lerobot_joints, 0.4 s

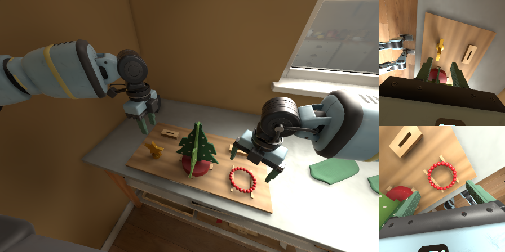R joints 131 37 -102 112 -85 82 -74, 468 -146 881, 0 0 -100, -54 -84 0, 109. L joints 139 42 -102 98 103 -88 137, 531 219 951, 0 0 -100, 99 -14 0, 44. Torso joints 356. Base. Head 10 42. Camera 214 14 1263, 73 12 -67, 17 -99 0
{"right_j1.pos": 130.7, "right_j2.pos": 36.9, "right_j3.pos": -101.7, "right_j4.pos": 111.6, "right_j5.pos": -84.6, "right_j6.pos": 82.1, "right_j7.pos": -73.8, "right_grip.pos": 99, "left_j1.pos": 138.5, "left_j2.pos": 41.9, "left_j3.pos": -102.2, "left_j4.pos": 98.2, "left_j5.pos": 103.0, "left_j6.pos": -88.2, "left_j7.pos": 136.8, "left_grip.pos": 40, "t1.pos": 355.8, "forward.pos": 0.0, "left.pos": 0.0, "turn_left.pos": 0.0, "pan.pos": 9.6, "tilt.pos": 41.9}

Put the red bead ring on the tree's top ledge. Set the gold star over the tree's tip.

{"right_j1.pos": 125.1, "right_j2.pos": 36.7, "right_j3.pos": -104.4, "right_j4.pos": 111.2, "right_j5.pos": -91.1, "right_j6.pos": 78.0, "right_j7.pos": -72.8, "right_grip.pos": 99, "left_j1.pos": 133.1, "left_j2.pos": 42.9, "left_j3.pos": -103.8, "left_j4.pos": 101.1, "left_j5.pos": 97.9, "left_j6.pos": -83.3, "left_j7.pos": 138.8, "left_grip.pos": 40, "t1.pos": 355.9, "forward.pos": -0.1, "left.pos": -0.1, "turn_left.pos": 0.0, "pan.pos": 9.8, "tilt.pos": 42.0}
